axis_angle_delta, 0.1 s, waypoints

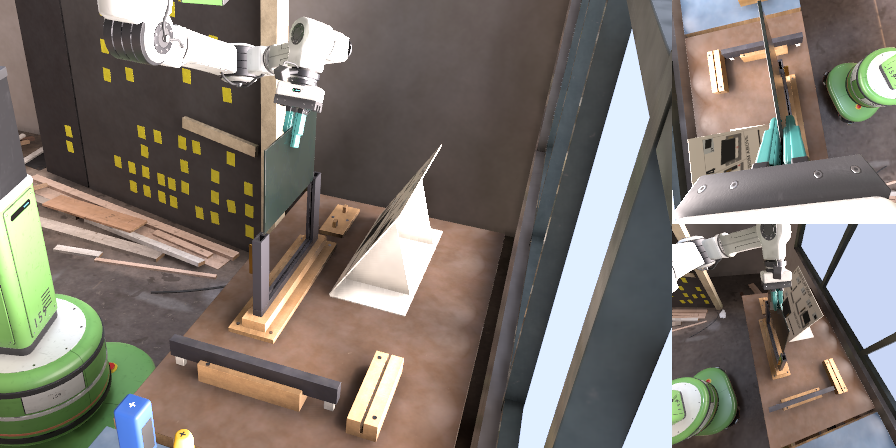R 644 1 389, -11 -43 -90, -97 24 0, 8. Base. Camera 821 -1299 970, -4 86 -51, 99 8 6

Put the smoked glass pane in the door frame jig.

position: 0.0 0.0 -0.6; gripper: 0.0
